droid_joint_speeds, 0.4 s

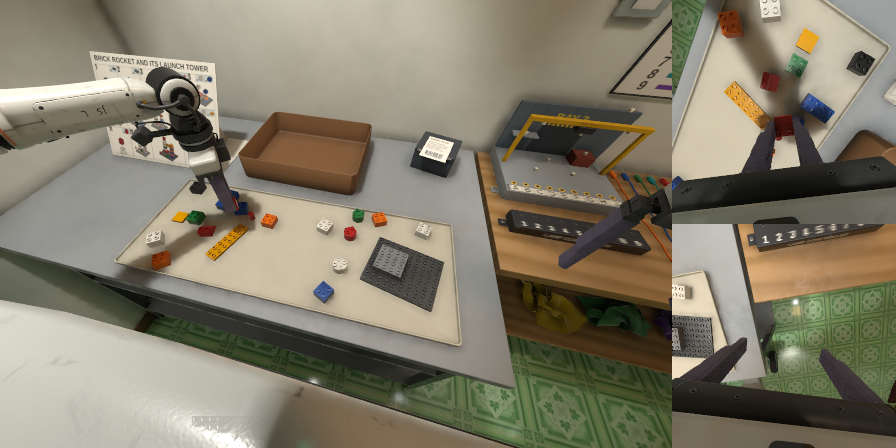R joints 77 71 -62 112 -88 106 -123, 400 -359 167, 0 0 -100, -29 -96 0, 128. L joints 94 63 -101 93 -89 83 -22, 475 380 70, 0 1 -100, 78 62 0, 30. Torso joints 316. Base. Head 14 52. Camera 143 19 499, 60 15 -78, 25 -97 0

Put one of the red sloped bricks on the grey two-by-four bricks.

[0.00, 0.00, 0.00, 0.00, 0.00, 0.00, 0.00, 0.00, -0.05, -0.48, 0.10, 0.36, -0.05, 0.04, 0.19, 0.84, 0.001, 0.000, 0.000, 0.000, 0.00, 0.00]
